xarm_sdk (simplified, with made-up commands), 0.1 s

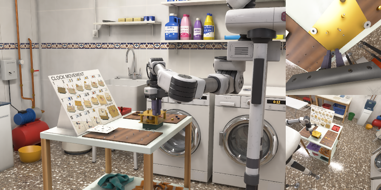R 560 50 81, 0 0 -100, -53 -85 0, 14. Base. Camera 53 1456 403, 37 -91 -16, -93 -38 0
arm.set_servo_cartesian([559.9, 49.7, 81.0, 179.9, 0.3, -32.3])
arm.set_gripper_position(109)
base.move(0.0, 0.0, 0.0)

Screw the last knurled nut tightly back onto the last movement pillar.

arm.set_servo_cartesian([559.3, 48.4, 80.0, 179.9, 0.3, -38.3])
arm.set_gripper_position(225)
base.move(0.0, -0.2, 0.0)
